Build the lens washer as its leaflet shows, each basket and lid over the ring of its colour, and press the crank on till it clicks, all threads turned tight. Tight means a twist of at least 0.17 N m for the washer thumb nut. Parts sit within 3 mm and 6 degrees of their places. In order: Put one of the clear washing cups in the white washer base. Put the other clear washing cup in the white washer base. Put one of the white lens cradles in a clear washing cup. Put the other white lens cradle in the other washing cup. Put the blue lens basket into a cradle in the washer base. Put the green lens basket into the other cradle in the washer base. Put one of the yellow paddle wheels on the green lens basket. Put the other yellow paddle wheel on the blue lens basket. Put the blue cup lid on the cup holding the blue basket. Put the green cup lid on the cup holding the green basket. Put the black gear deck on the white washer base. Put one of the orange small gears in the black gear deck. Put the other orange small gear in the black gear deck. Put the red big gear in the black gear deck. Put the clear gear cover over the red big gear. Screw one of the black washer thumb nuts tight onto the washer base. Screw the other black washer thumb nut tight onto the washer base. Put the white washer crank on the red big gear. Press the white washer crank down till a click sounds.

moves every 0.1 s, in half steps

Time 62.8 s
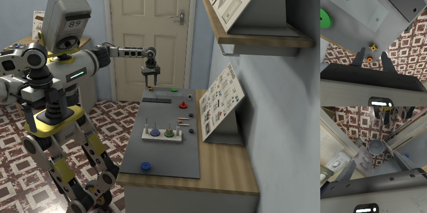C530 R415617429500600500549500587110e346578411 L489684641500600500405500470047e417628641

hold
L503510500500498500500
L504522498
L501528499
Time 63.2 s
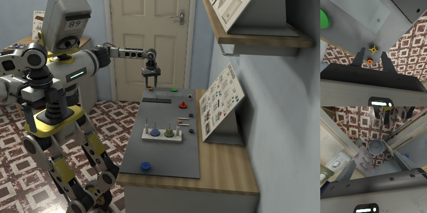C530 R415617429500600500549500587110e346578411 L489687641500600500405500469047e417628641

L501526499
L500520500e500512497
L501514499e500512497
L500510500500498500500e499504499
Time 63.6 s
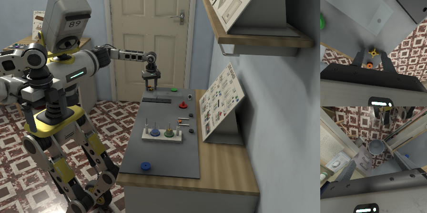C530 R415617429500600500549500587110e346578411 L489691640500600500405500469047e417630640

hold
hold
L500500500500500500474
hold
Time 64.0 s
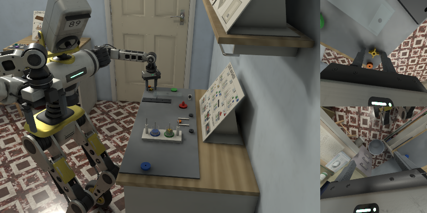C530 R415617429500600500549500587110e346578411 L489691641500600500405500468030e418630640

hold
hold
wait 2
L500486497
L501466490
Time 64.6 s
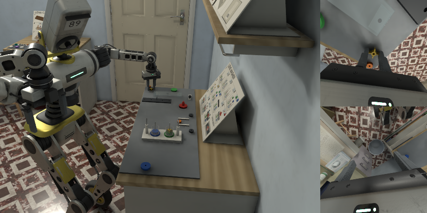C530 R415617429500600500549500587110e346578411 L489690640500600500405500468029e417630640

L503448465500496500500
L504438435500492500500e509496503
L506448409500484500500e520502502
L509464389500476500500e535500503
